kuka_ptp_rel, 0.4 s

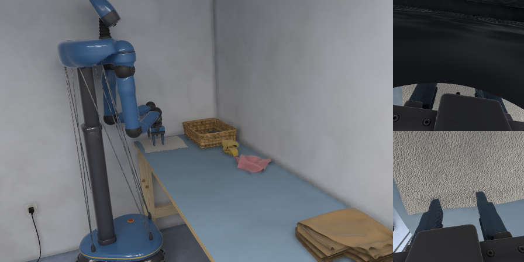R joints -47 -1 104 0 -103 -36, 318 39 48, 0 0 -100, 99 -12 0, 51. L joints 12 -13 115 -3 -101 71, 350 283 47, 1 6 -100, 99 -12 0, 52. Torso joints 757. Base. Camera -343 -2194 788, 38 88 -28, 91 -41 -5

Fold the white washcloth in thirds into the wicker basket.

R: PTP_REL {A1 -0.01, A2 -0.02, A3 -0.58, A4 -0.01, A5 0.60, A6 0.00}
L: PTP_REL {A1 0.31, A2 -0.15, A3 -0.45, A4 0.24, A5 0.32, A6 0.01}
